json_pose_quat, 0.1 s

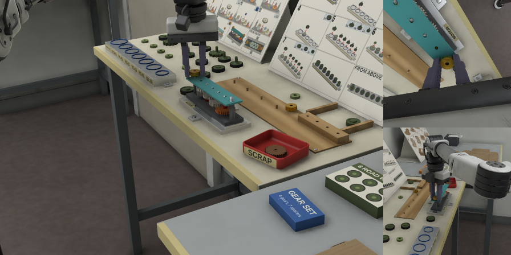R 660 135 78, 0 -1 -100, -99 16 0, 23. Camera 479 -1053 508, 13 89 -43, 98 -17 -6
{"arm": {"position": [0.660, 0.135, 0.078], "rotation": [0.003, 0.650, -0.760, 0.001], "gripper": 0.023}}

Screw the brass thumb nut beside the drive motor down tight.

{"arm": {"position": [0.661, 0.135, 0.078], "rotation": [-0.001, 0.446, -0.895, 0.003], "gripper": 0.014}}
